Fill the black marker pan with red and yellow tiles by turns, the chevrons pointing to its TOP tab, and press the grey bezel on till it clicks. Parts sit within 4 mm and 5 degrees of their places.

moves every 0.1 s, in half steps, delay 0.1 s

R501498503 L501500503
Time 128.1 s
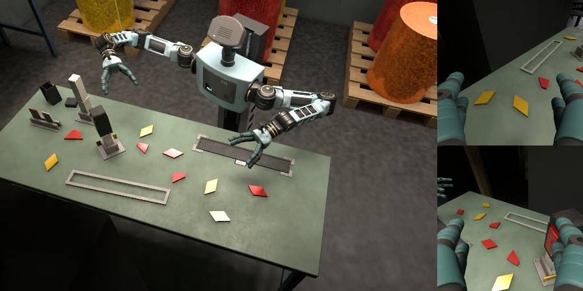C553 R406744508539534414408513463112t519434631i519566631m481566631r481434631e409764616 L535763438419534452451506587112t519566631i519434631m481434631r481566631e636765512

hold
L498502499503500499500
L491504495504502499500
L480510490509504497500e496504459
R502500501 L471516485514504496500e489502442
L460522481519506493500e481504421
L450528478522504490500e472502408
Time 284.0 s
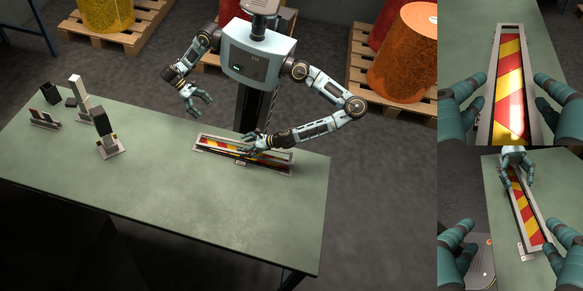C553 R495781513571557460451500413089t519447631i519553631m481553631r481447631e469791599 L544805477422557524529500596058t519537631i519463631m481458631r481542631e654741483

hold
L501508503
L501516503
L501522503
L499524502
L499524502
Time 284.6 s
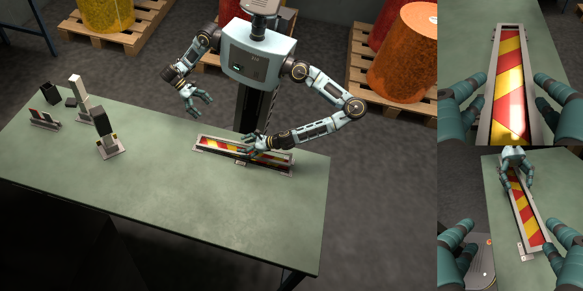C553 R495781513571557460451500413089t519447631i519553631m481553631r481447631e469791599 L544808477422557524529500596058t519537631i519463631m481458631r481542631e654742482

L502524501
L506520500
L511516499
L509512499
L506510500
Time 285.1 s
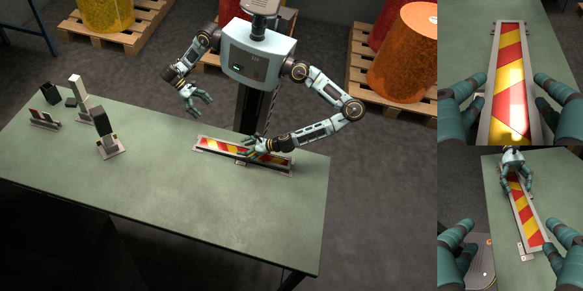C553 R495781513571557460451500413089t519447631i519553631m481553631r481447631e469791599 L545812477422557524529500596058t519537631i519463631m481458631r481542631e653744482

L502508501
L501506503
L499506502
L499504504
hold
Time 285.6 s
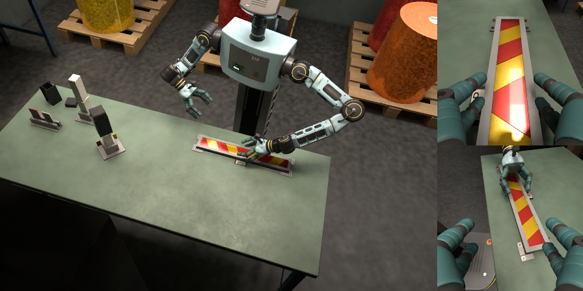C553 R495781513571557460451500413089t519447631i519553631m481553631r481447631e469791599 L545814477422557524529500596058t519537631i519463631m481458631r481542631e653745482

L499500502
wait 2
L499504502
L499510502
L499514502
L499516502
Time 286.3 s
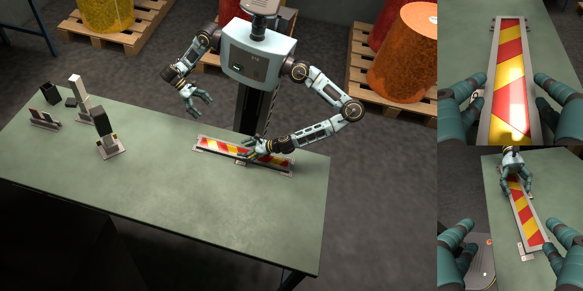C553 R495781514571557460451500413089t519447631i519553631m481553631r481447631e469791599 L545814477422557524529500596058t519537631i519463631m481458631r481542631e653745482

L499520502
L499520502
L499520502
L499514502
L499506502
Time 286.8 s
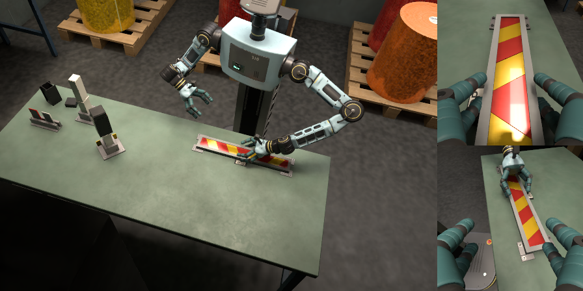C553 R495781514571557460451500413089t519447631i519553631m481553631r481447631e469791599 L545815477422557523529501596058t519537631i519463631m481458631r481542631e652746482

L499498502
L499494502
L499492502
L499492502
hold
